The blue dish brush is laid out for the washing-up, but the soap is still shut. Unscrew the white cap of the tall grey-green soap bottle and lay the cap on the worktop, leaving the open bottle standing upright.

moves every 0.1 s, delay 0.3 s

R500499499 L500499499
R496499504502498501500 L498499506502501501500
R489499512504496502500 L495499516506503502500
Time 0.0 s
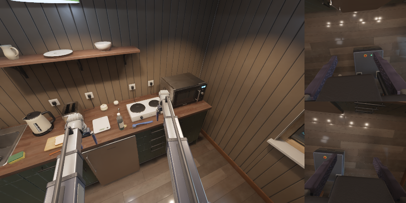C537 R522683433500600500592500539080e523620408 L394683369500600500592500539080e404620346

R478498523508492504500 L492498533511507504500
R468496533512487506500 L489495549516510506500
R458494539515484508500 L490491561520512506500
R451491540515483510500 L493487567523513506500
R446488537515483512500 L498482568524514505500
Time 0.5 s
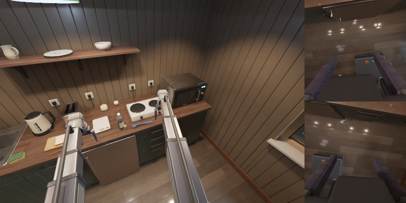C537 R514683442494599510587500549080e519620410 L391682381495599513595500531080e404620349

R444486534515483513500 L503478567524514504500
R440483530514483513500 L508473566525514503500
R439480525513483514500 L512469564525514502500
R437477520512482515500 L517465561526514501500
R437475515512482516500 L520461557525514499500
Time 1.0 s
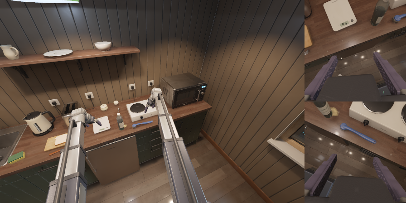C537 R487677460470591529569500573080e509620417 L391674415496586552600500508080e403620359

R438473510511482517500 L524458552525514498500
R438471505509482517500 L526455547525514497500
R441470500508483517500 L528454541524514496500
R446469496507484517500 L528454534523513495500
R456472494505486515500 L524459525519511495500
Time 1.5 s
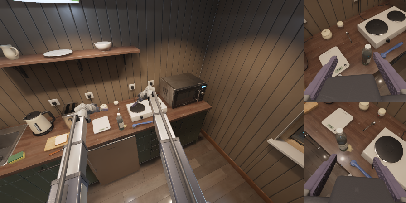C537 R455666467438573530543500590080e499620424 L401656443513557581599500484080e402620368

R468478493503490511500 L519468516515509496500
R482486495502494507500 L512479509509505497500
R492492496 L506489503
L502495499
hold
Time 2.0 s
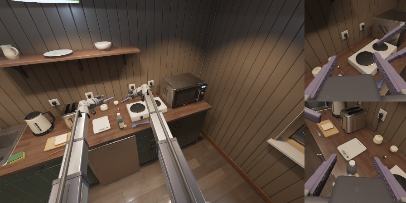C537 R436655465419555520524500597080e492620428 L412640455530531590595500468080e401620375

L500498498500501500500
hold
hold
hold
hold
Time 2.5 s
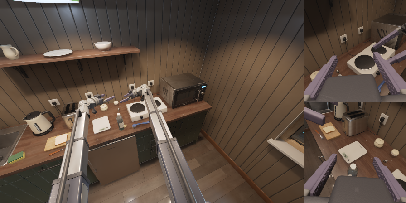C537 R435655465418554519523500597080e492620428 L412639455532529590594500467080e401620375

L501498498
R500498498
L501498498
L501498498
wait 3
R501501499 L500500499
R501505499e501506501 L500505499e501506500
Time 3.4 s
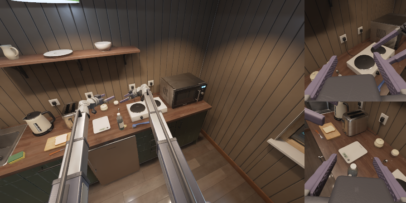C537 R435654465418554519523500597080e492620428 L412639455532529590594500467080e401620375

R500510499e501512500 L500510499e501512500
R500515499e500518500 L500515499e501518499
R500520499e500520500 L500520499e501520500
R500524499e499523500 L500524499e501523500
R500528498e498524501 L501528498e501524501
R500527498e498524501 L501527498501500500500e501524500
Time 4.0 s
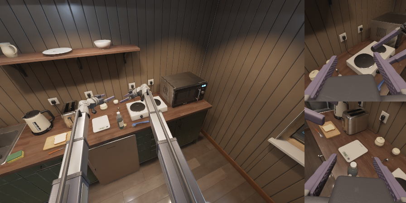C537 R435655465418554519523500597080e492620428 L412639455532529590594500467080e401620375

R500527499e499524501 L500526498e501524500
R501527499e499524501 L500526499e500524501
R500525499e500524501 L500525499e500524501
R500525498e500524500 L500525499e500524500
R500524499e500524500 L500524499e500524500
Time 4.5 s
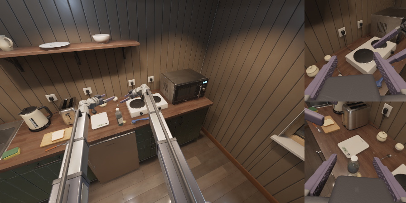C537 R435655465419556519523500597080e492620428 L412640455531531590594500467080e401620375

R500524499e500524501 L500524499e500524500
R500526499e500524501 L500526499e501524500
R501526499e500524501 L500526499e501524500
R501526499e500524501 L501526499e501524500
R500525499e500524501 L501525498e501524500
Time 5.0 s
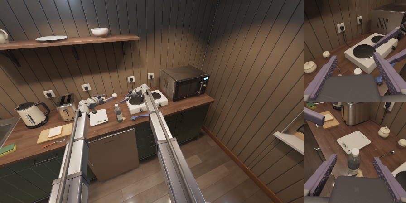C537 R435655465419556519523500597080e492620428 L412640455531531590594500467080e401620375

R500524499e500524500 L500524498e500524500
R500525499e500524500 L500525499e500524500
R500525499e500524500 L500525499e500524501
R500525499e500524500 L500525499e500524500
R500525498e500524500 L500525499e500524500
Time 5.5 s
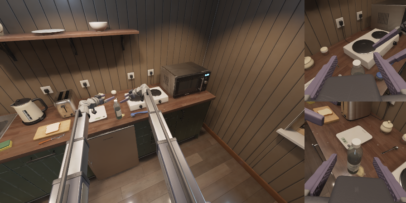C537 R435655465419556519523500597080e492620428 L412640455531531590594500467080e401620375

R500525498e500524500 L500525499e500524500
R500525499e500524501 L500525499e501524500
R500523499e501524501 L501523499e500524500
R501520499e502524500 L500520499e500524499
R501515499e502519500 L500515499e500519499
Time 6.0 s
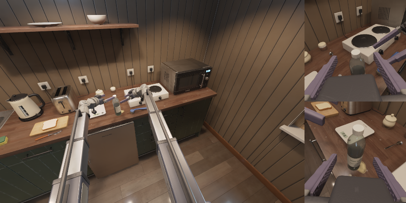C537 R435655465419556519523500597080e492620428 L412640455531531590594500467080e401620375

R500508499e501511501 L500508499e500511499
hold
L500499498
hold
hold
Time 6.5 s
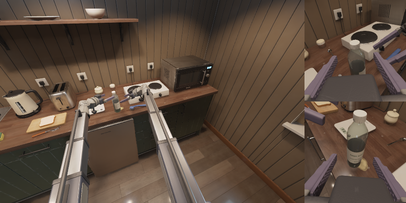C537 R435654465418554519523500597080e492620428 L412639455532529590594500467080e401620375

hold
R496499502500496500497 L501500504500504500495
R492500506500492499500 L501501509499508500500
R485502510500488498500 L501502516499513500500
R480503510500486498500 L502502519499518501500
R476502507500486498500 L505502521499520501495
R474501504500487499500 L508501520499520500495
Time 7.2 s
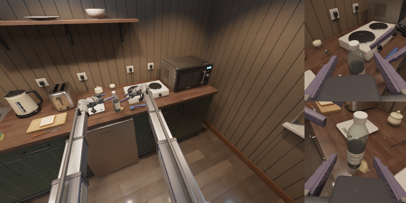C537 R432655467418555512514500599077e490620435 L413639458540530586591500458077e396620381

R473500501500490499500 L513499518500521500495
R474499500500493500500 L514498516500520500495
R479498498500495500500 L513498512500516500495
R484497497 L510498508500512500495
R492498498 L506498503501507500495
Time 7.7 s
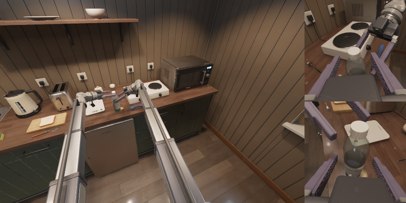C537 R419656470418557495494500600077e478620448 L417640468567532567571500430065e385620403

L503498500501503500495
L501498498500500500495
R500498499500500500495 L500498499500500500495
R500498499 L500498499500500500495
L500498499500500500495
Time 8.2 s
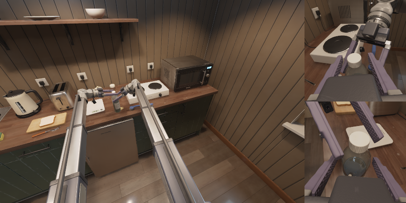C537 R415656469418557493492500600077e474620449 L420640471574532559562500422052e383620410

L500498499500500500495
R501498499500500500495 L500498499500500500495
L500498499500500500496
R500498499500500500495
R500498499
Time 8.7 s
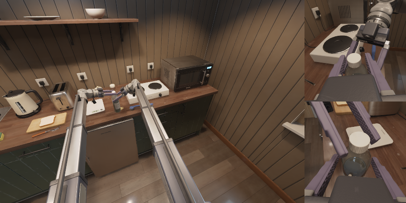C537 R415656469418557493492500600067e474620449 L420640471574532559562500422040e383620410

R500498499500500500495
hold
R500498499500500500495
hold
R500498499500500500495
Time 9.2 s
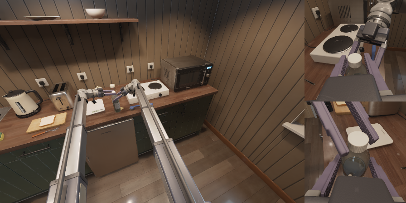C537 R415656469418557493492500600059e474620449 L420640471574532559562500422038e383620410

hold
hold
L500498499500500500462
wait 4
R500498499
L501498499500496500500
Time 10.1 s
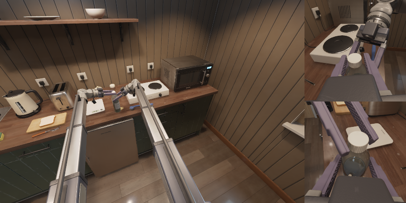C537 R415656469418557493492500600058e474620449 L420640471574532559562500422029e382620410

L500498500500488500500
L500499501500478500500
L499499501500468500500
R500498499500502500500 L498499501500462500500
L498499500500460500500
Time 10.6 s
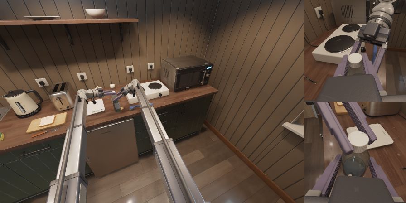C537 R415656469418557492490500600058e474620450 L420640471568532566569500428028e388620404

L497499500500463500500
L498499499500470501500
L498499499500475500500
L498499498500479500500
L498499498500482500500
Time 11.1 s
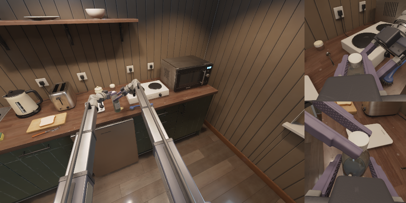C537 R415656469418557493491500600058e474620449 L418640472518532593598500482028e415620389

L499499498500484500500
L499499498500485500500
L500499498500485500500
L500499498500486500500
L500498498500489500514
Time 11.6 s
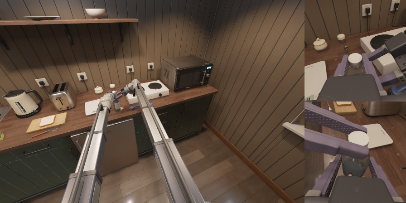C537 R415656469418557493491500600058e474620449 L417640472486532594599500515028e431620388

L500498498500494500500
hold
hold
hold
hold
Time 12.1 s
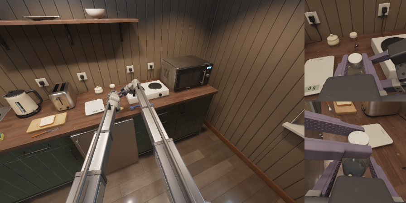C537 R415656469418557493492500600058e474620449 L417640472469531590595500533036e438620390

L500499500500501500500
L500499500500506500500
L500499499500511500500
L500499499500514500500
L501499499500515500500
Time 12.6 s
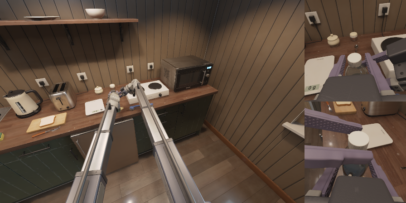C537 R415656469418557493492500600058e474620449 L417640472470532590595500531042e437620390

L502499500500516500500
L501498499500517500500
L502498499500518500500
L502499499500522500500
L504499500500528500500
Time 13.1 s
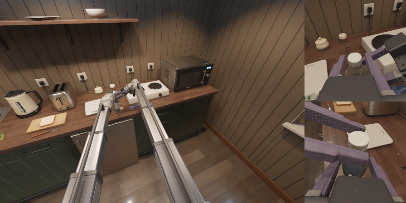C537 R415656469418557493492500600058e474620449 L417640472493532594600500507042e424620388

L504497500501533500500
L504497499501539500500
L504497497501543500500
L502497496501540500500
L502498497501531500460
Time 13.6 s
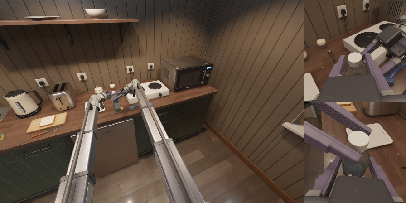C537 R415656469418557493492500600058e474620449 L419641472535532588593500463042e401620394

L502499498500518500460
L501499498500508500460
L501499498500502500462
hold
R500498499
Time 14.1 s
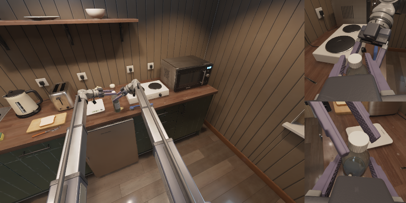C537 R415656469418557493492500600058e474620449 L420640471574531560563500422033e382620410

L501499499500499500500
L501499499500493500500
L500499500500485500500
L500499501500474500500
L499499501499466500500
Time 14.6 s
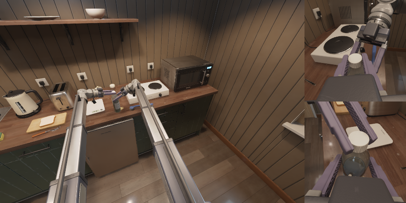C537 R415656469418557493492500600058e474620449 L420640471572531562565500424028e384620409

L498500501499462500500
L498500500499463500500
L498500500500467500500
L498500499500473500500
L498500499500477500500
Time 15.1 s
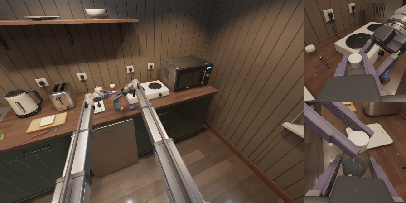C537 R415656469418557493492500600058e474620449 L418640472529531591595500470028e407620391

L498500499500481499500
L499500499500483499500
L499500499500484500500
L500500498500485500500
L500499498500486499500
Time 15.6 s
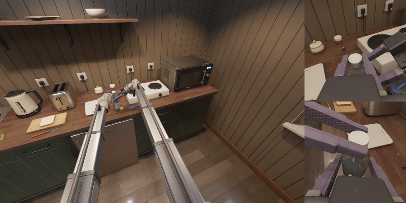C537 R415656469418557493492500600058e474620449 L417640472491531595600500509028e427620388

L500499498500487499500
L500499499500490499514
hold
hold
L501499499500500500500
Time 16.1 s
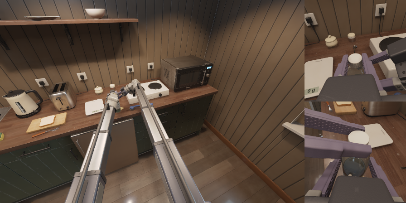C537 R415656469418557493492500600058e474620449 L417640472470531590595500532028e438620390

hold
hold
L500499498500503500500
L501499498500508500500
L501498499500512500500
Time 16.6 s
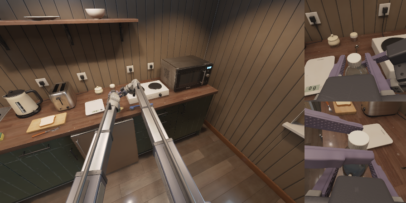C537 R415656469418557493492500600058e474620449 L417640472469531590595500533042e438620390

L501498499501514500500
L500498499501515500500
L501498499500516500500
L502498499500516500500
L503498499500517500500
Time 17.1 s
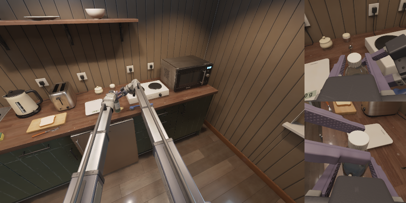C537 R415656469418557493492500600058e474620449 L417640472487532594599500514042e429620388

L503498499500522500500
L503498499500528500500
L503497498501534500500
L504497498501539500500
L505497497501543500500
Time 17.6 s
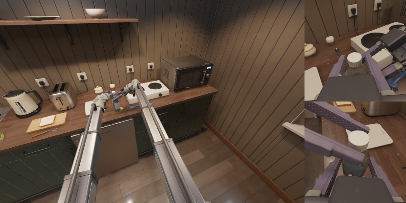C537 R415656469418557493492500600058e474620449 L418641472520532593598500479042e412620389

L503497497501539500500
L502497496500530500460
L502498497500517500460
L501499498500507500460
L501499498
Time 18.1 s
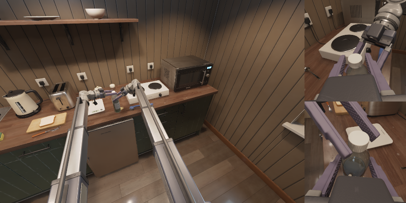C537 R415656469418557493492500600058e474620449 L420640471570531564567501426042e385620407

L500499499500500500467
hold
L501499499500498500500
L500499499500492500500
L500499500500484500500
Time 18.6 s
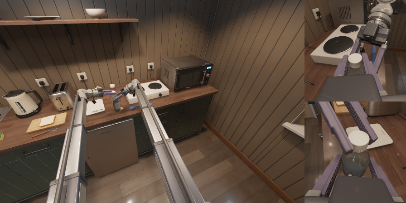C537 R415656469418557493492500600058e474620449 L420640471574531559562501422029e382620410

L500499501500473500500
L499499501500466500500
L498499500500462500500
L497499500499463499500
L497499499500467499500
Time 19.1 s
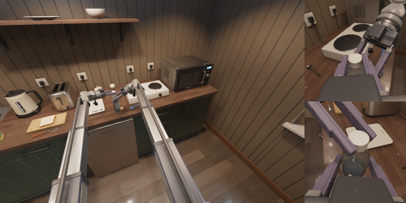C537 R415656469418557493492500600058e474620449 L419640472551531581585501447029e396620397

L498499499500473500500
L498499499500477500500
L499499499500481500500
L499499498500483500500
L500499498500485499500
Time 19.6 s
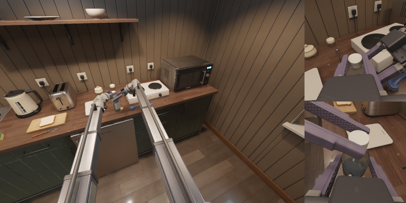C537 R415656469418557493492500600058e474620449 L418640472502531595600500498029e421620388

L500499498500485499500
L500499498500486500500
L500499498500487500500
L500498498500491499500
L500498498500495499500
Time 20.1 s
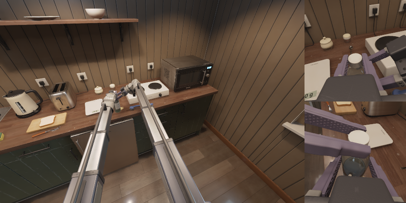C537 R415656469418557493492500600058e474620449 L417640472476531592597501525029e434620389

hold
hold
L501498499500500500514
hold
hold
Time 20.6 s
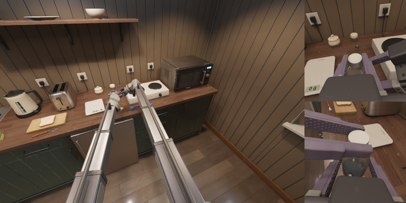C537 R415656469418557493492500600058e474620449 L417640472469531590594500533029e438620390

hold
hold
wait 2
L500499499500503500500
L501499499500509500500
L501498499500513500500
